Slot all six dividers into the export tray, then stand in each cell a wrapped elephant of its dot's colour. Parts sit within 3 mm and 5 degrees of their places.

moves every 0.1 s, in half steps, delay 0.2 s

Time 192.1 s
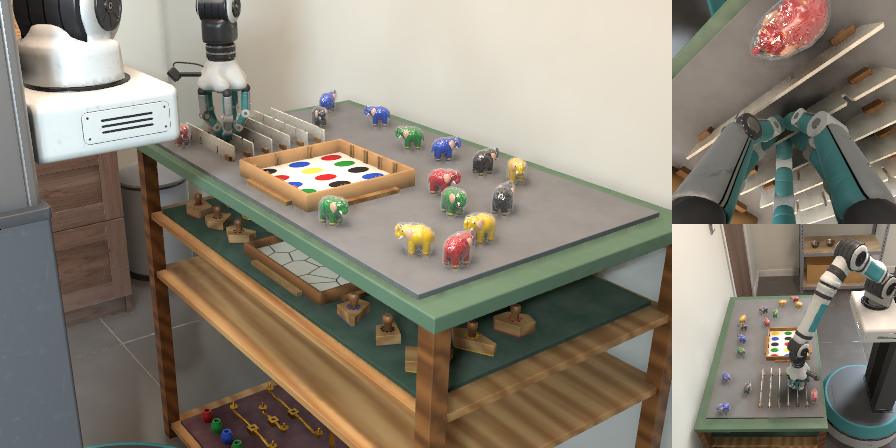C523 R445620671500600500582500557010t500490647i513495648m508512648r492512648l487495648e428479607

R500472497t500503498i491503500m498496498r502497498l509503499
R502448496t500505496i492502493m496493496r504494496l509502493
R508436488r504494497
R516440473l508502493
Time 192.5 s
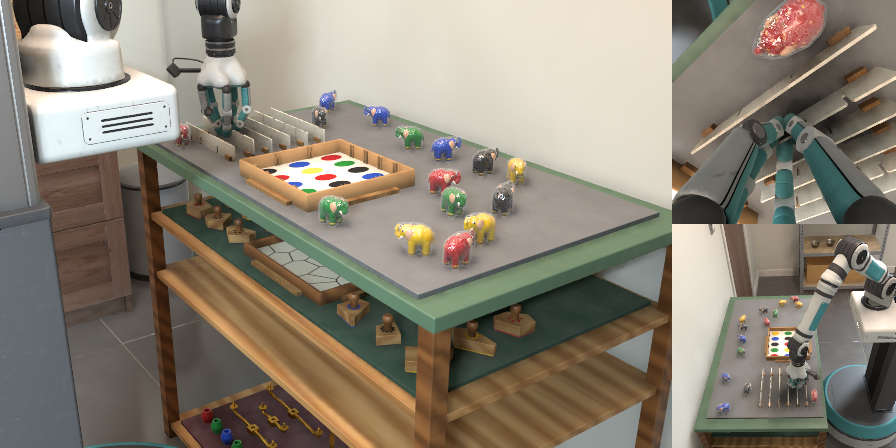C523 R445618671500600500582500557011t500491649i511497652m509514648r491514647l489497651e428477606

R539462444i494502495l507502495
R559486416
R570496401499500498500
R570498401t500504498l507503496
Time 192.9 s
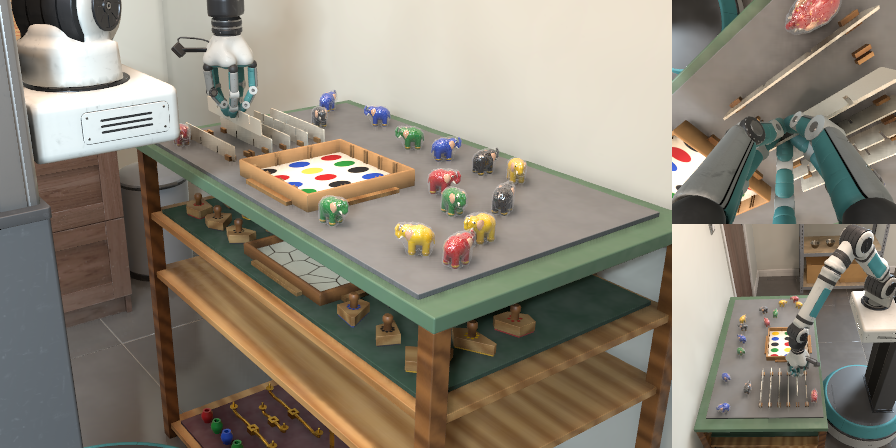C523 R452606662500600500582500557008t500492647i511497648m508512647r492512647l489497648e428469597

R569498402
R569498402499500498500i494502496l506503496
R570498401i494503496
R570500401t500503497
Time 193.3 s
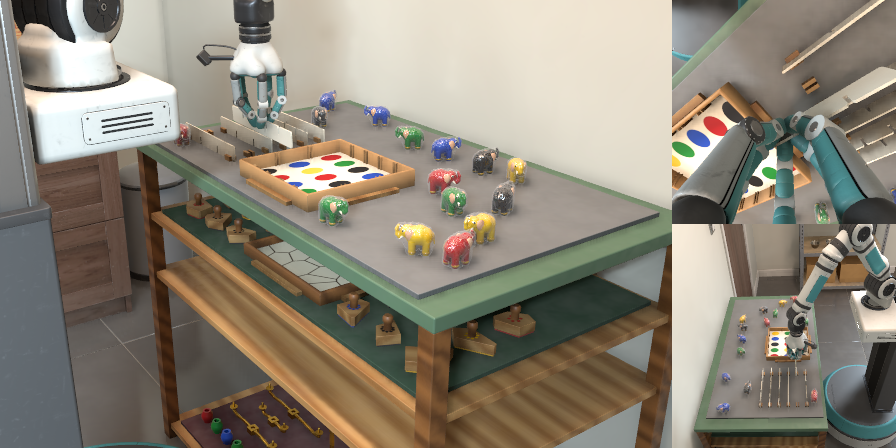C523 R467606641500600500582500557008t500492647i511497648m508512647r492512647l489497648e434464587

R570500401496500498500i495503496
R566500405l506503496
R555508423
R539516444i495503497
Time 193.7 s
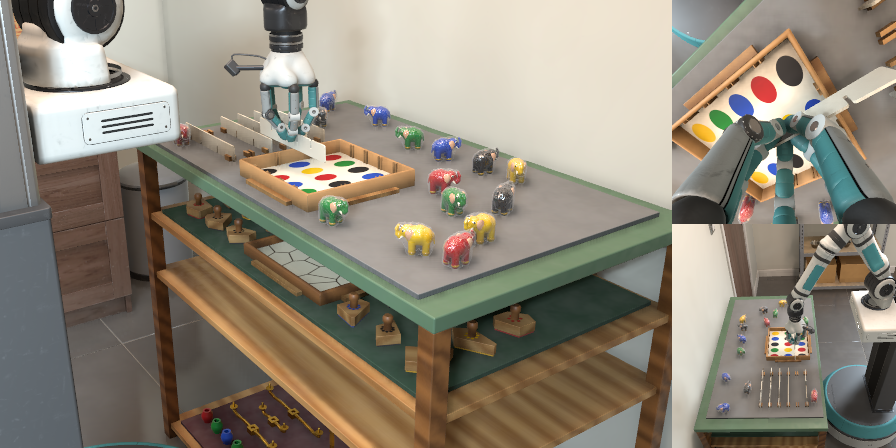C523 R483606620501600499582500557008t500492646i511497647m508512647r492512647l489497648e440461577

R520514472l505504496
R505504490
Rl505504497
hold
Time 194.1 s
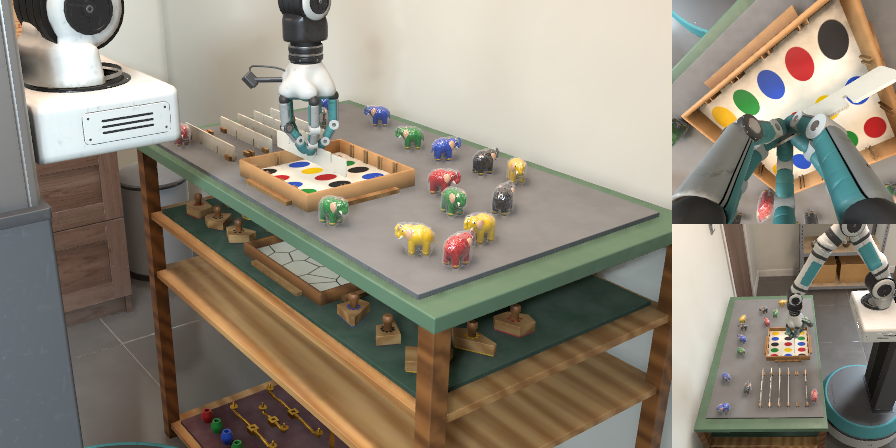C523 R490609610501600498582500557008t500492646i511497647m508512647r492512647l489497647e446462574

Ri496503497l505504497
hold
R499502498499502498500t500503498
R497508497l504504497
R497510497
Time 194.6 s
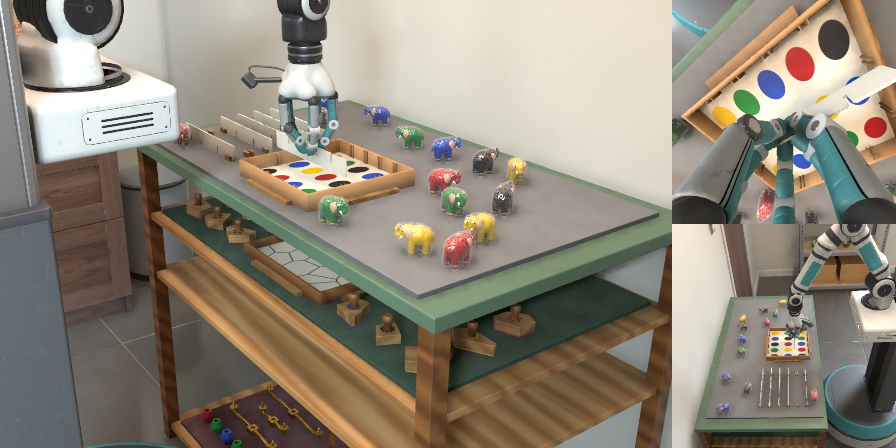C523 R490609610501600498582500557008t500492646i511497647m508512647r492512647l489497648e445462574

R497510497
R499510498i496504497
R499508498
R499504498
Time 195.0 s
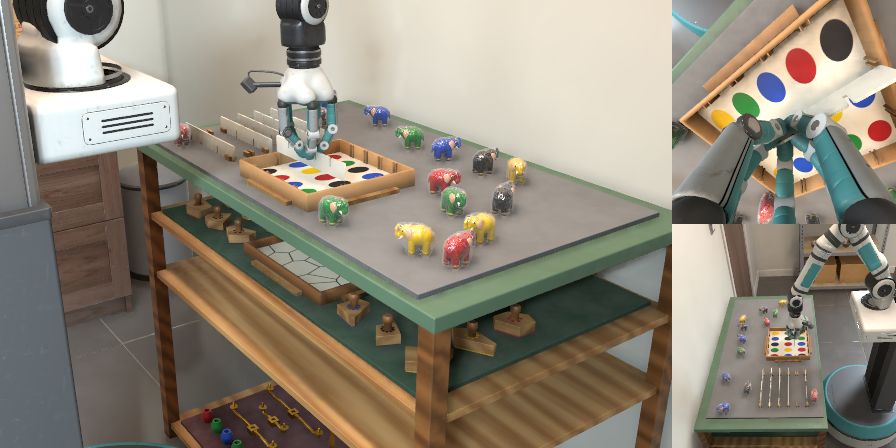C523 R489611610502600497583500556008t500492645i511497647m508512647r492512647l489497647e446463575

R497502500t500502498
Ri497504497
R497500500
R499502498i497504498
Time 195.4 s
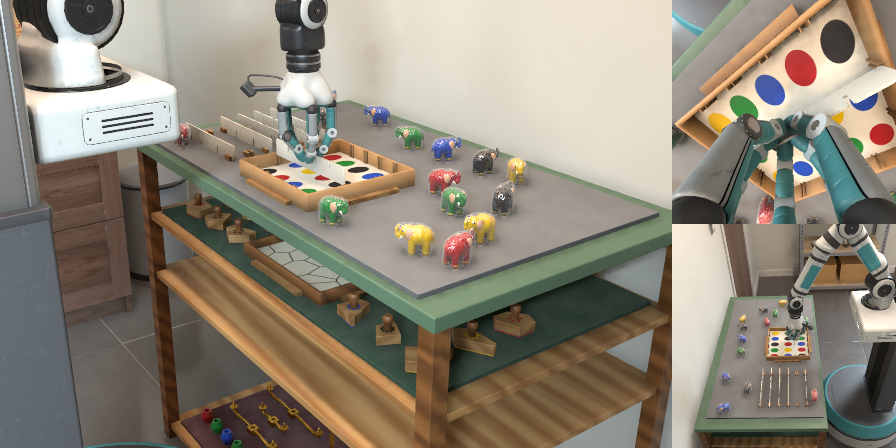C523 R489613610502600497583500556008t500492645i511497647m508512647r492512647l489497647e447464576

R500504497501500502500l503504497
R502506496503500503500
R502510496
R502514496503500500500
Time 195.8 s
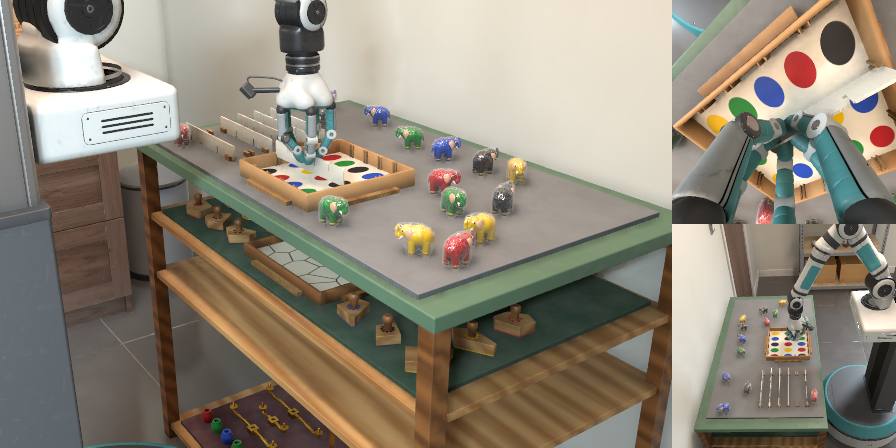C523 R489614610501600498583500556009t500491645i511497647m507512646r492512647l489497647e448464576

R500516497
R499516496l503505498
R500514497
R500508497
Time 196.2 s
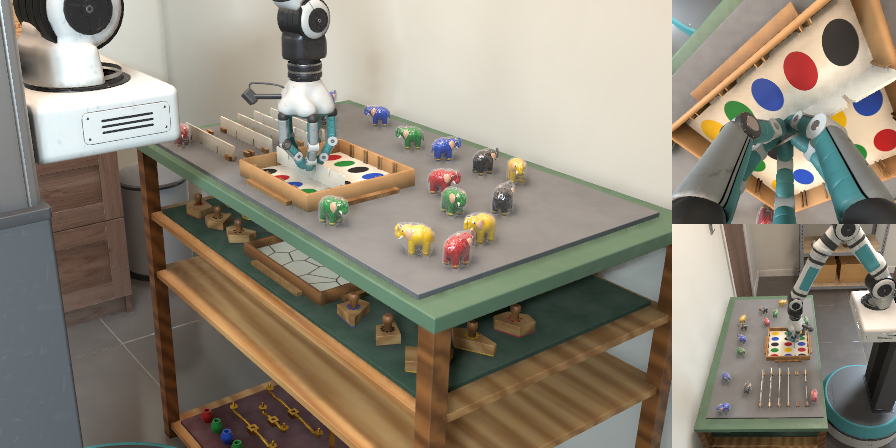C523 R489617610500600499583500556009t500492645i511497647m508512647r493512647l489497647e450466577

hold
hold
Rt500502499
hold
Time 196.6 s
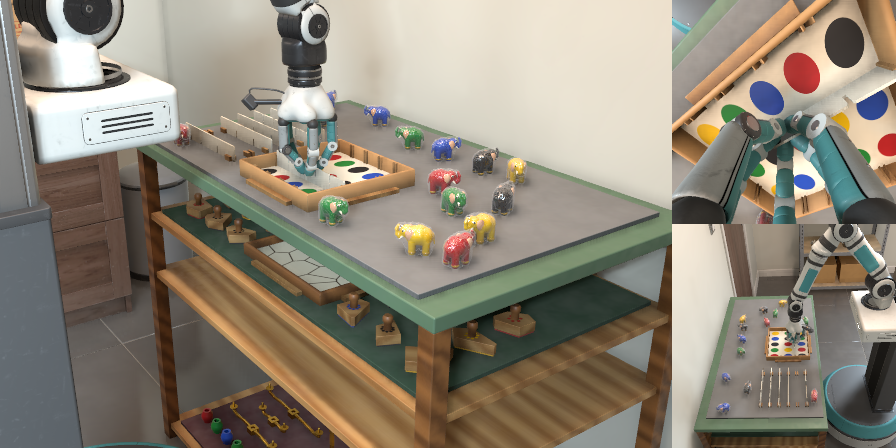C523 R489619610501600499583500556008t500491645i511497647m507512646r493512647l489497647e451467578

hold
Ri498504498
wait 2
Rt500499500i501503499m499496498r501497498l500504499
Rt500491500i508501500m502501499r498501499l492501500
Rt500485501i513499501m505505500r495504500l486499501
Rt500486501i514499501r495505500l485499501
Rt500492501i510498501m505505501r495505501l489498501
R499496498t500498501i505498500m502502501r498502501l495497500
R499470498i500498499m501501500r499501500l500498499
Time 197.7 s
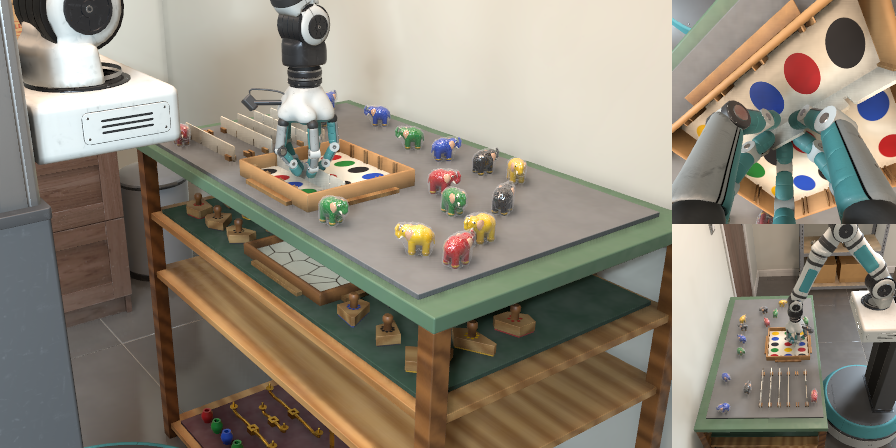C523 R489619610500600499583500556023t500478646i521496647m511516646r489515646l479496647e451467578

R497440503t500501500i498499500l502499500
R490444538t500501500i497500500l503500500
R482468580t500501500
R476488606t500501500l502500499
